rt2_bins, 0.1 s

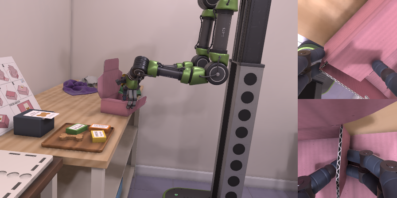R 526 -94 21, 41 1 -91, -18 -98 -9, 0, tips 0 -10 144, 12 6 145, -12 3 144. L 478 116 71, 14 -19 -97, 47 -85 23, 67, tips 0 44 145, 12 -39 147, -12 -40 147. Base. Camera 310 1495 414, 4 -97 -22, -99 -6 8

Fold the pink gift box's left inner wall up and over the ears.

0 128 128 128 128 128 128 255 128 128 128 128 128 128 128 128 128 129 128 128 130 127 123 132 128 127 128 128 127 128 128 128 128 128 128 128
